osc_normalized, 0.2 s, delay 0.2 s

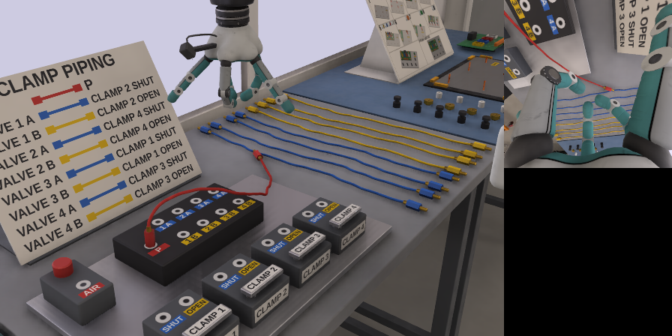R 679 73 181, -1 0 -100, 39 -92 0, 24, tips 0 -20 133, 113 -37 129, 11 16 133, -12 17 132, -111 -36 131. Base. Camera -2 843 558, 57 -69 -45, -77 -64 -1

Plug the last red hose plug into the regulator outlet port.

[0.070, -0.253, -0.128, 0.005, -0.014, -0.352, 0.75, 0.000, -0.009, 0.011, 0.006, 0.000, -0.012, 0.001, 0.000, 0.012, -0.004, 0.008, 0.013, -0.006, -0.006, -0.006, 0.000, 0.000, 0.000]
